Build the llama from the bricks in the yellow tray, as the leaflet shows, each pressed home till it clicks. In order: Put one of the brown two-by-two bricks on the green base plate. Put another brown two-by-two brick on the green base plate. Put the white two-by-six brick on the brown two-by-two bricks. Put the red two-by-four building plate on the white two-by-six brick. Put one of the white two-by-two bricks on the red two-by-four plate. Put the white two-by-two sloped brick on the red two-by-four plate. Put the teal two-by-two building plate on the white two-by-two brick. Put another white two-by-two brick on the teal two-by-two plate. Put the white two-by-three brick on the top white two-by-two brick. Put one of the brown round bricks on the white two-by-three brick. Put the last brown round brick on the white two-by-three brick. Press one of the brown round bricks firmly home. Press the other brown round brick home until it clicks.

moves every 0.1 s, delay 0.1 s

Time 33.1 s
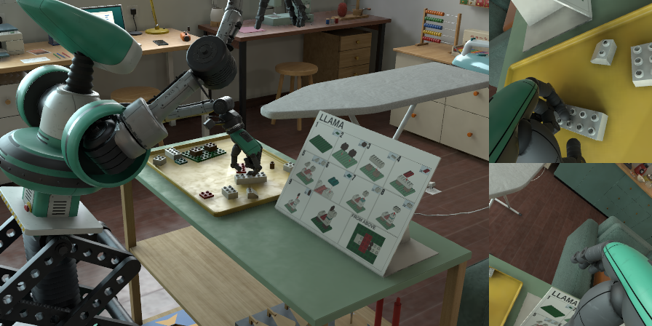C523 R524563656500600500589500546096t515488623i521606624m504606625r487607622l472604602e485574586 L503684680492600506417490555013t517473606i517433608m506456574r490459566l479461560e408650712

L499492500501500500500
L500487500501500500500
L500489500
hold
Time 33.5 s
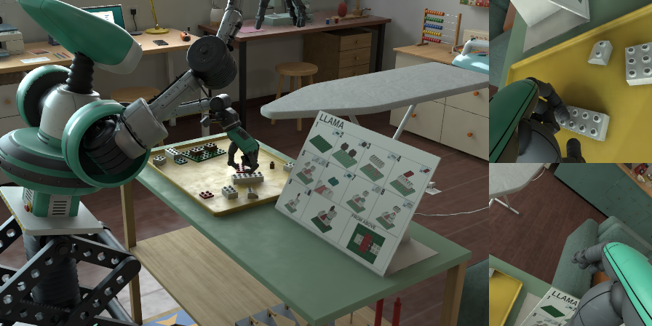C523 R524563656500600500589500546096t515488623i521606624m504606625r487607622l472604602e485574586 L502682681492599507417490554014t517473606i517433608m506456574r490459566l479461560e407649713

hold
hold
L502499499499507500500
L503499498498514499500
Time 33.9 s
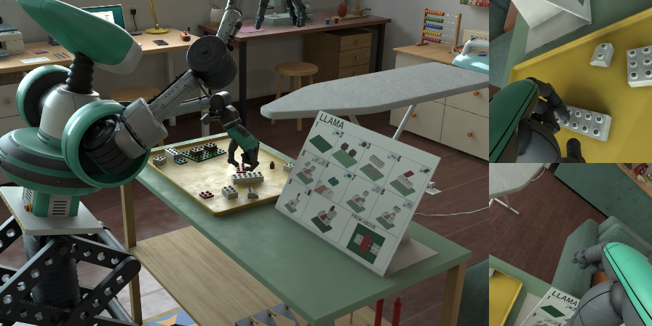C523 R524563656500600500589500546096t515488623i521606624m504606625r487607622l472604602e485574586 L502681681492599506417490555014t517473606i517433608m506456574r490459566l479461560e408649713

L504499497498518499500
L504499497498518498500
L504498498498518498500
L504499498498518499500
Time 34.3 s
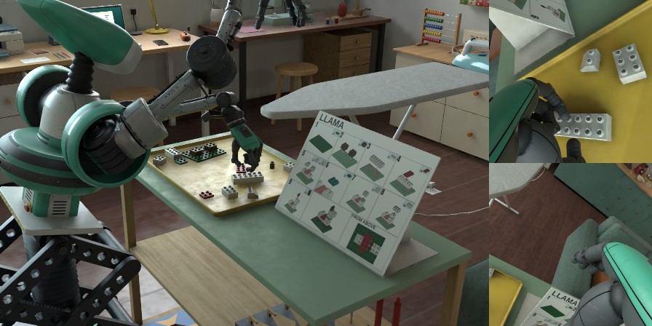C523 R524563656500600500589500546096t515488623i521606624m504606625r487607622l472604602e485574586 L503681680495600505431493572014t517473606i517433608m506456574r490459566l479461560e411648711

L504499498498518499500
L504500497498518499500
L504499498498518499500
L504499498498518499500
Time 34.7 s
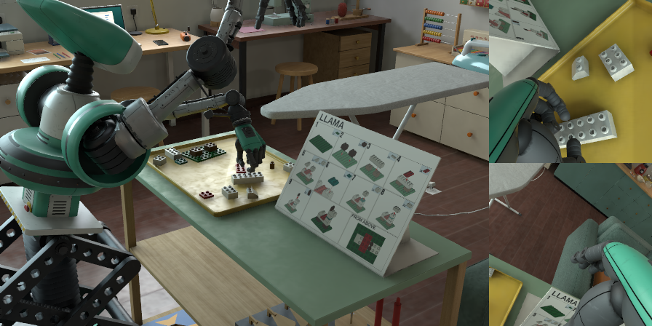C523 R524563656500600500589500546096t515488623i521606624m504606625r487607622l472604602e485574586 L505681679498600503454496589014t517473606i517433608m506456574r490459566l479461560e416646708

L504499498497518499500
L503499498498517499500
L502499498499511499500
L501499499
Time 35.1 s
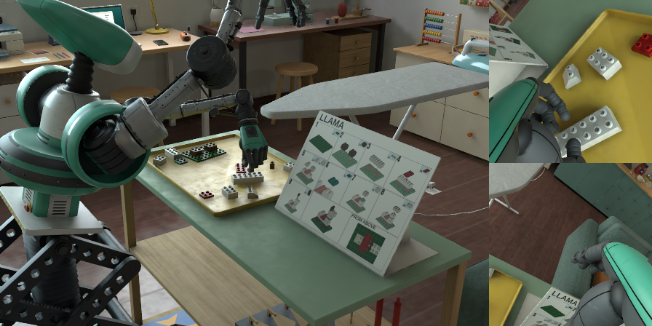C523 R524563656500600500589500546096t515488623i521606624m504606625r487607622l472604602e485574586 L507680678500600500476500597014t517473606i517433608m506456574r490459566l479461560e422642703

hold
hold
L500505500
L499510500501499499500
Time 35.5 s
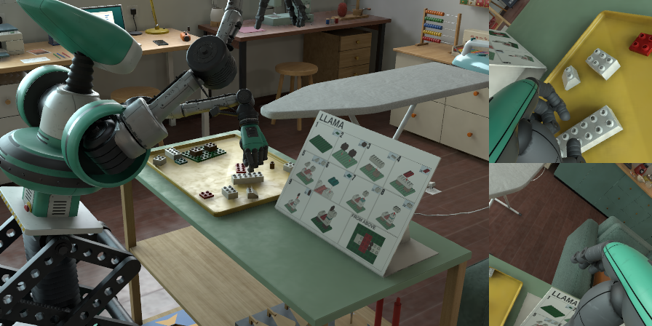C523 R524563656500600500589500546096t515488623i521606624m504606625r487607622l472604602e485574586 L507680678500600500478500598014t517473606i517433608m506456574r490459566l479461560e423642702

L499513500
L499511500
L500508500
hold
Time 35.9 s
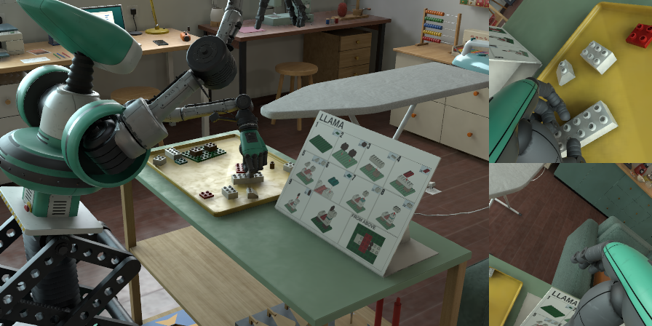C523 R524563656500600500589500546096t515488623i521606624m504606625r487607622l472604602e485574586 L507685678501600501477499597014t517473606i517433608m506456574r490459566l479461560e422644702

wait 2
Lt501495500i501505500
hold
Li500505500
Lt500499498i500502498
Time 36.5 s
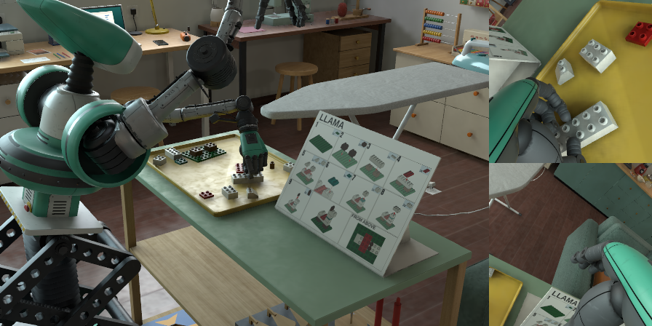C523 R524563656500600500589500546096t515488623i521606624m504606625r487607622l472604602e485574586 L507685678501600501477499597011t517471607i518435609m506456574r490459566l479461560e422644702

Lt501496497i501505497m500500498r500500498l500500498
Lt501492496i502508496m500500497r500500497l501500497
L500499500t501493498m500500497r500500497
L500497500m500500497r500500497l501499497
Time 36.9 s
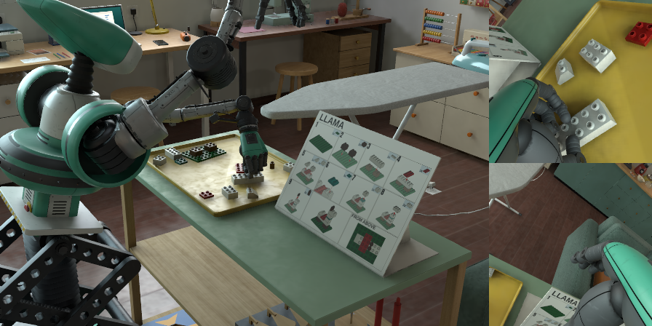C523 R524563656500600500589500546096t515488623i521606624m504606625r487607622l472604602e485574586 L507686678501600501477499597008t518470605i518437607m506456573r490459565l479461559e422644702

L499492501t500496498i500505498m500500497r500500497
L498484503500499500500t500497499i500504499m500500497r500500497l500500498
L491481512500497500500m500500497r500500497l500500498
L481482526499493500500t500496498i501505498m500500497l500500498
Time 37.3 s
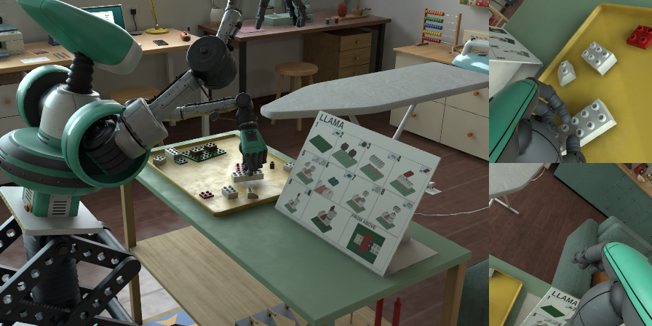C523 R524563656500600500589500546096t515488623i521606624m504606625r487607622l472604602e485574586 L507684678501600501477499597008t518469606i518437607m506456569r490459561l479460555e422643703

L473488538499490500500t500495498m500500497r500499497l500499498
L470492544500488500500i501506498m500500497l500499498
L470496544500488500500t500494497i501507497m500499498e464503526
L470496544500488501500t500493497r499499499l500499499
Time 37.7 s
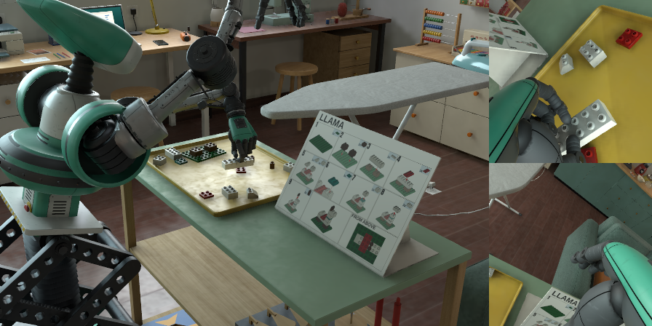C523 R524563656500600500589500546096t515488623i521606624m504606625r487607622l472604602e485574586 L498677692501600501465500594008t518469607i518438608m506456564r490459557l479459552e411645713

L470497544500489501500t501492497i502508496m500499499
L470496544500489501500r500499499
L469497544499489500500t501492496r500499499
L469496544499488500500t500491496i501509496
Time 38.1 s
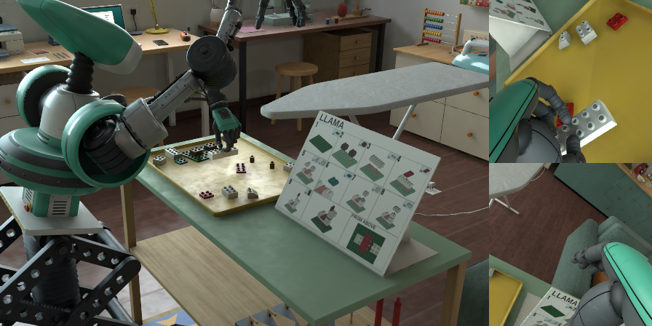C523 R524563656500600500589500546096t515488623i521606624m504606625r487607622l472604602e485574586 L486676710501600501450500586008t518469607i518438608m506455563r490458556l478458551e396646721

L470497542500489500500t500492496i501508496
L473497540500490501500t500493497i501507497
L478499533500491501500
L484503524500493501500e483495505
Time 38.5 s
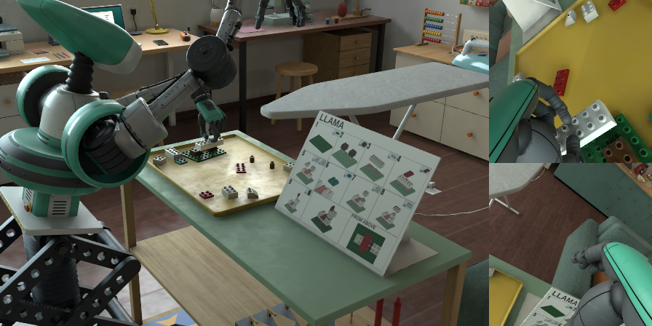C523 R524563656500600500589500546096t515488623i521606624m504606625r487607622l472604602e485574586 L474675728501600500437500578008t518469607i518438608m506455563r490457556l478458551e384645726

L490505513500496500500
L496503506i501508496
hold
Lt501492497
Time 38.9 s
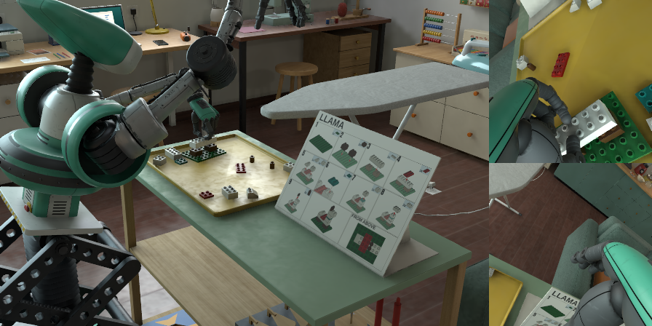C523 R524563656500600500589500546096t515488623i521606624m504606625r487607622l472604602e485574586 L470676735501600500432501573008t518469607i518438608m506455563r490457556l478458551e379644727

hold
Lt501492496
Li502509496
L499501500501502501500
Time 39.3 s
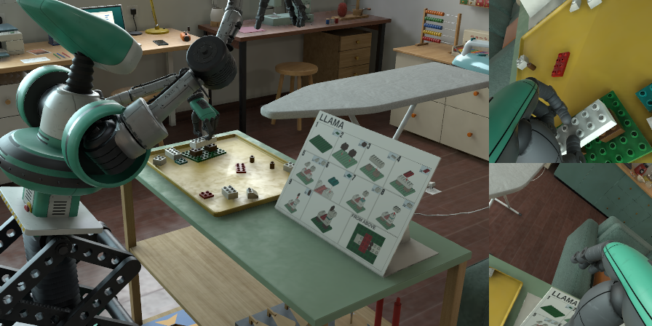C523 R524563656500600500589500546096t515488623i521606624m504606625r487607622l472604602e485574586 L470676735501600500432500573008t518469607i518438608m506455563r490457556l478458551e379644727

L499503500501504501500
L500504499501504501500t500491496i501509495
L500503499
L500502500
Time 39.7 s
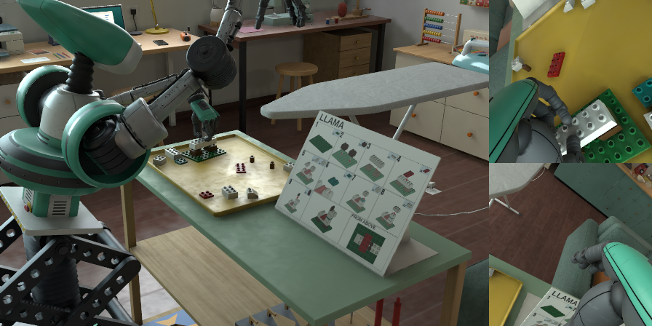C523 R524563656500600500589500546096t515488623i521606624m504606625r487607622l472604602e485574586 L470677735499600501435499576008t518469607i518438609m506455563r490457556l478458551e380644727

L499502500
L500503500
L500505500
L500508500
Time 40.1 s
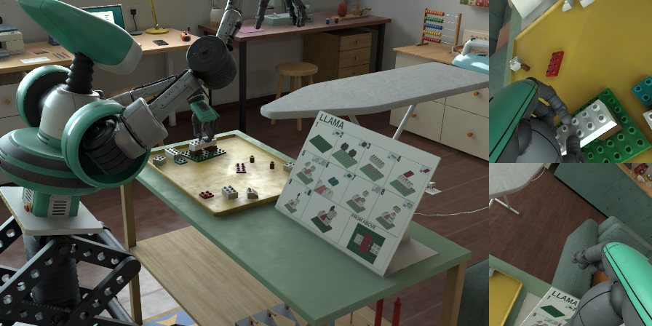C523 R524563656500600500589500546096t515488623i521606624m504606625r487607622l472604602e485574586 L470678735500600501435499576008t518469607i518438608m506455563r490457556l478458551e380644727

L500512500
L500515500
L500517500
L500516500
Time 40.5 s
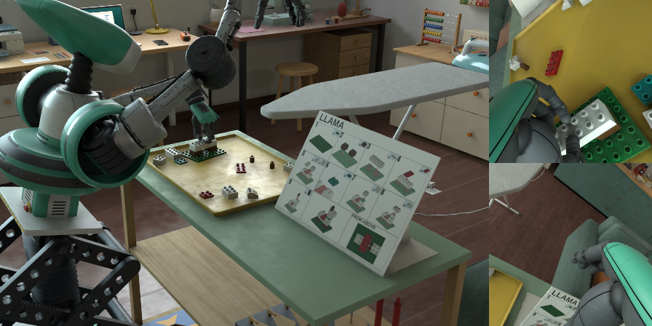C523 R524563656500600500589500546096t515488623i521606624m504606625r487607622l472604602e485574586 L470679735500600501435499576008t518469606i518437607m506455563r490457556l478458551e380645727

L500514500
L500508500
L500502500
L500498500
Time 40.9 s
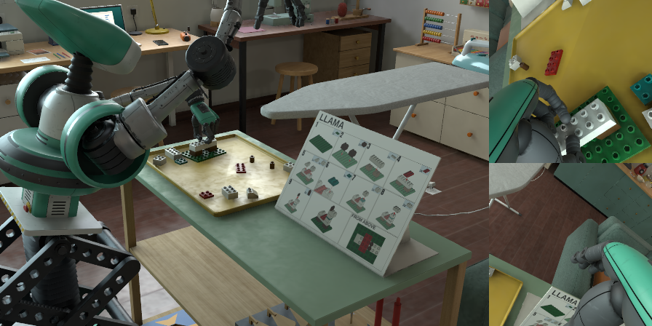C523 R524563656500600500589500546096t515488623i521606624m504606625r487607622l472604602e485574586 L470680735500600501435499576008t518469606i518438607m506455563r490457556l478458551e380645727

L500496500
hold
L499497499
hold
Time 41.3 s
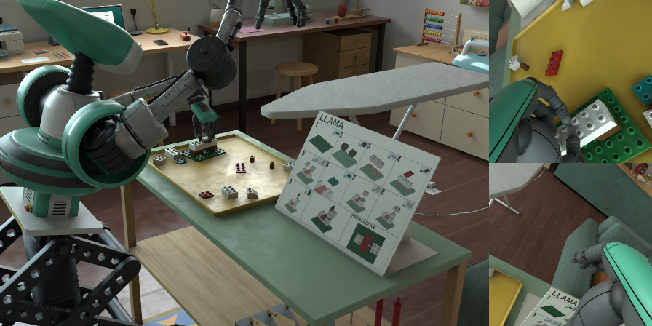C523 R524563656500600500589500546096t515488623i521606624m504606625r487607622l472604602e485574586 L470679735499600501435499576008t517469607i518438608m506455563r490457556l478458551e381644727

hold
hold
L500500500t500493497i501507497
L500501500t500498499i500502499
L500500500t500501500i500499500
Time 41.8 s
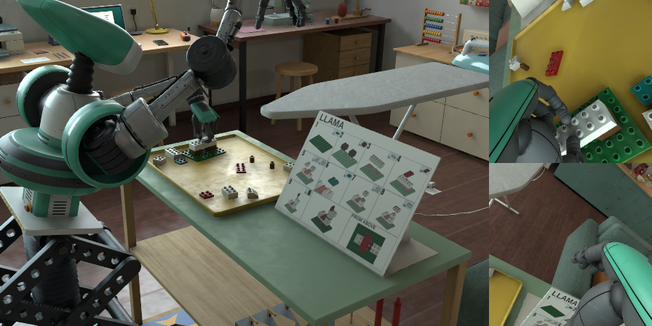C523 R524563656500600500589500546096t515488623i521606624m504606625r487607622l472604602e485574586 L470679735499600501435499576008t517469607i518438608m506455563r490457556l478458551e380644727

L500497500t500502500i500498500
L501488498500498500500t500503500i500498500
L504481495500496500500t500503500i500496500m500500501r500500501l500500501
L511484488500491500500m500501505r500500503l501502503
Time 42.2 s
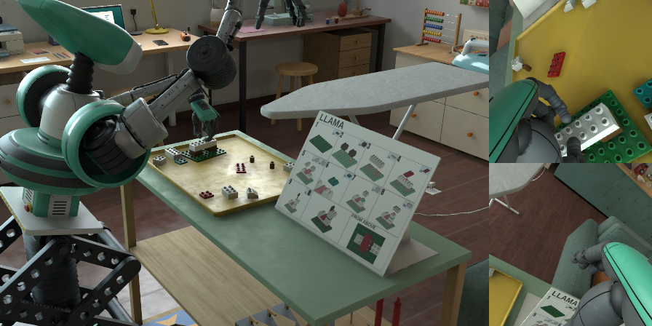C523 R524563656500600500589500546096t515488623i521606624m504606625r487607622l472604602e485574586 L470676735499600501434499575012t517472607i518436608m506455563r490457556l478458551e380644727

L518492481500486500500m500502507r500501503l500501503
L522500477500482500500m500502508r500502506l500502505
L523504477500481499500m500500506l500501503
L522506478500482499500r500500504l500500503
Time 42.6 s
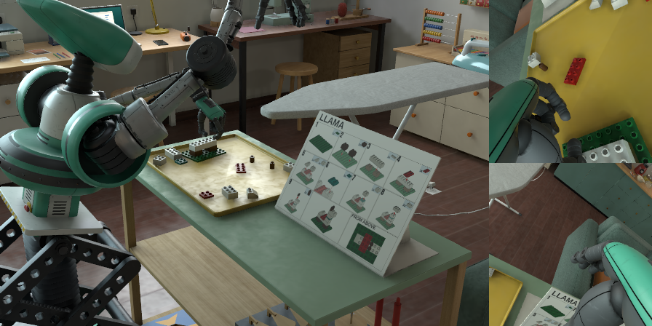C523 R524563656500600500589500546096t515488623i521606624m504606625r487607622l472604602e485574586 L477673727499600501420498560013t517473607i518433608m506457571r490459562l478460556e381644727

L522506478500482499500m500499502r500500502l501500502
L522506477500481500500r500500502
L522507477500481500500t500499499m500500501l501500501
L523507477500482499500r500500502l500500501e511504495
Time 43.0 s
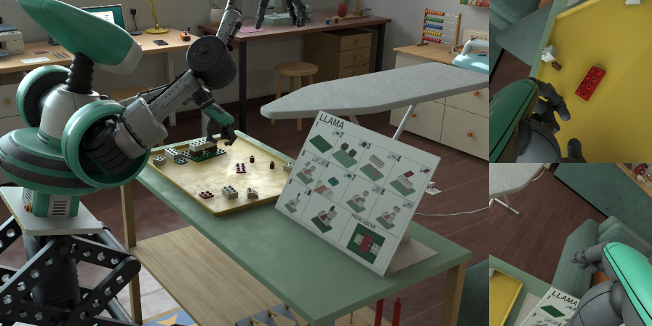C523 R524563656500600500589500546096t515488623i521606624m504606625r487607622l472604602e485574586 L486676718498600501407498537014t517473607i518433608m506456574r490459565l479461558e384647725

L523506478500482499500
L522505478500481499500
L522506478501481499500
L521506479501483499500
